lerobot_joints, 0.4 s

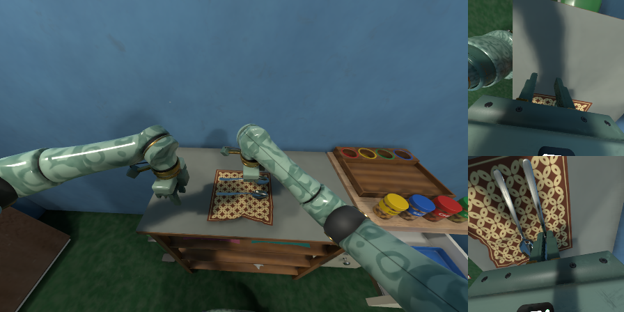R joints 58 4 -48 87 86 -143 18, 537 -37 193, 18 -4 -98, 98 -2 18, 6. L joints 83 47 -82 117 -138 111 122, 436 191 215, -1 0 -100, 100 -3 -1, 35. Torso joints 273. Base. Camera 175 5 653, 72 4 -70, 5 -100 0
{"right_j1.pos": 58.0, "right_j2.pos": 3.6, "right_j3.pos": -48.4, "right_j4.pos": 86.6, "right_j5.pos": 85.9, "right_j6.pos": -142.9, "right_j7.pos": 18.4, "right_grip.pos": 5, "left_j1.pos": 82.6, "left_j2.pos": 47.1, "left_j3.pos": -82.1, "left_j4.pos": 117.1, "left_j5.pos": -138.3, "left_j6.pos": 110.6, "left_j7.pos": 121.6, "left_grip.pos": 32, "t1.pos": 272.6, "forward.pos": 0.0, "left.pos": 0.0, "turn_left.pos": 0.0}

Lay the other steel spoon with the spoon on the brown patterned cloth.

{"right_j1.pos": 57.7, "right_j2.pos": 3.3, "right_j3.pos": -48.6, "right_j4.pos": 86.7, "right_j5.pos": 85.5, "right_j6.pos": -142.5, "right_j7.pos": 19.0, "right_grip.pos": 0, "left_j1.pos": 82.6, "left_j2.pos": 47.1, "left_j3.pos": -82.1, "left_j4.pos": 117.1, "left_j5.pos": -138.3, "left_j6.pos": 110.6, "left_j7.pos": 121.6, "left_grip.pos": 32, "t1.pos": 272.6, "forward.pos": 0.0, "left.pos": 0.0, "turn_left.pos": 0.0}
